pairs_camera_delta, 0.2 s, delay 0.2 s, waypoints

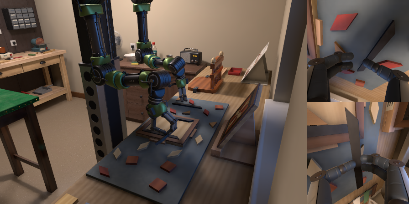R 62 136 928, 42 91 4, 77 -33 -55, 10, tips 0 -13 129, 12 14 131, -12 14 131. L 187 -5 1306, 21 96 19, 18 -23 96, 18, tips 0 19 129, 12 -17 131, -12 -17 130. Base. Camera 581, -5 -92 -39

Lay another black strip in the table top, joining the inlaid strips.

R: position x=+20 y=-14 z=+26 rotation rx=-7.6 ry=-39.7 rz=+0.7 grip=-10 thumb thumb_x=+0 thumb_y=+4 thumb_z=-2 index index_x=+0 index_y=-1 index_z=-2 middle middle_x=+0 middle_y=-2 middle_z=-1 | L: position x=+16 y=+7 z=+34 rotation rx=+12.6 ry=+11.7 rz=+12.1 grip=-1 thumb thumb_x=+0 thumb_y=+0 thumb_z=+0 index index_x=+0 index_y=-1 index_z=+0 middle middle_x=+0 middle_y=-1 middle_z=+0 | base forward=+0 left=+0 turn_left=+0.0
